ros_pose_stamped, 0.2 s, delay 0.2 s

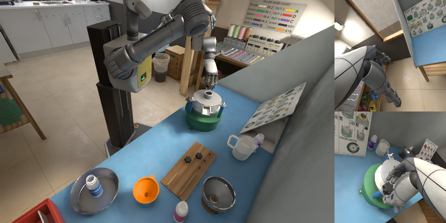R 525 45 986, 0 0 -100, 39 -92 0, 42, tips 14 21 134, 26 79 135, 7 79 135, -11 44 68. L 386 556 1196, 0 0 -100, -100 0 0, 104, tips 9 10 133, 25 -112 135, 7 -113 135, -11 -113 131. Base. Camera 502 -834 1464, -19 74 -65, 95 30 7
right_pose: {position: {x: 0.5246, y: 0.0455, z: 0.9856}, orientation: {x: 0.980, y: 0.200, z: -0.001, w: 0.001}}
right_gripper: {position: 0.0419}
right_thumb: {thumb_x: 0.0137, thumb_y: 0.0210, thumb_z: 0.1341}
right_index: {index_x: 0.0262, index_y: 0.0795, index_z: 0.1350}
right_middle: {middle_x: 0.0074, middle_y: 0.0787, middle_z: 0.1348}
right_ring: {ring_x: -0.0106, ring_y: 0.0439, ring_z: 0.0682}
left_pose: {position: {x: 0.3857, y: 0.5555, z: 1.1960}, orientation: {x: 0.707, y: -0.707, z: 0.000, w: 0.002}}
left_gripper: {position: 0.1037}
left_thumb: {thumb_x: 0.0088, thumb_y: 0.0099, thumb_z: 0.1331}
left_index: {index_x: 0.0249, index_y: -0.1124, index_z: 0.1349}
left_middle: {middle_x: 0.0065, middle_y: -0.1126, middle_z: 0.1353}
left_ring: {ring_x: -0.0113, ring_y: -0.1133, ring_z: 0.1313}
base: {forward: 0.0000, left: 0.0000, turn_left: 0.000}

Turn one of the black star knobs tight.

right_pose: {position: {x: 0.5255, y: 0.0450, z: 0.9857}, orientation: {x: 0.846, y: 0.533, z: -0.003, w: -0.002}}
right_gripper: {position: 0.0407}
right_thumb: {thumb_x: 0.0137, thumb_y: 0.0225, thumb_z: 0.1345}
right_index: {index_x: 0.0262, index_y: 0.0796, index_z: 0.1350}
right_middle: {middle_x: 0.0074, middle_y: 0.0784, middle_z: 0.1346}
right_ring: {ring_x: -0.0106, ring_y: 0.0433, ring_z: 0.0711}
left_pose: {position: {x: 0.3852, y: 0.5550, z: 1.1964}, orientation: {x: 0.707, y: -0.707, z: 0.000, w: 0.002}}
base: {forward: 0.0001, left: 0.0000, turn_left: 0.000}
